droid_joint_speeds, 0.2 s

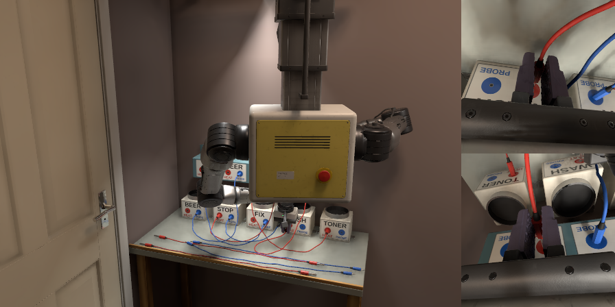R joints 93 33 -109 119 -100 74 -76, 431 -111 270, 5 -2 -100, 30 95 0, 13. L joints 43 17 -82 94 35 -80 60, 431 -6 55, 20 -6 -98, 30 96 0, 13. Torso joints 537. Base. Camera -1231 137 838, 96 6 -26, 6 -100 -1

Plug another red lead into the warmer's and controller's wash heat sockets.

[-0.03, -0.01, -0.04, 0.00, -0.14, -0.01, 0.05, 1.00, 0.02, -0.04, 0.02, -0.08, 0.02, 0.02, -0.04, 1.00, 0.000, 0.000, 0.000, 0.00]
